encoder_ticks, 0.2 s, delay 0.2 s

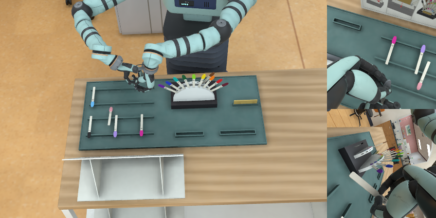R joints 59 70 -43 99 138 -65 -62, 530 -190 153, 37 27 -89, -20 96 20, 0, tips 14 28 90, 16 45 92, 6 37 56. L joints 105 7 -68 46 119 -95 162, 558 -184 175, -10 -76 -64, -29 -60 75, 0, tips 13 -34 103, 17 -46 103, 3 -46 102. Torso joints 215. Base. Camera 1625 192 1605, -56 -14 -82, -17 98 -6
2718,2848,1564,3174,3620,1312,1342,0,14,28,90,16,45,92,6,37,56,3240,2126,1275,2575,3398,972,3896,0,13,-34,103,17,-46,103,3,-46,102,215,0,0,2048

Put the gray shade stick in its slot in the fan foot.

2718,2848,1564,3174,3619,1312,1342,3,14,26,90,16,48,92,6,37,56,3240,2126,1275,2575,3398,972,3896,0,14,-38,102,17,-43,102,4,-44,101,215,0,0,2048
